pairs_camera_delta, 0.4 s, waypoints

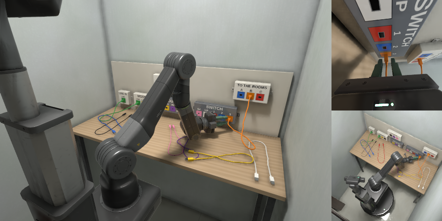R 334 55 1051, 96 -12 26, -1 -92 -39, 24. Base. Camera 555, -2 -92 -39

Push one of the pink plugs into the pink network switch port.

position x=-84 y=-32 z=-52 rotation rx=-5.5 ry=+11.8 rz=+8.1 grip=+6 | base forward=+0 left=+0 turn_left=+0.0
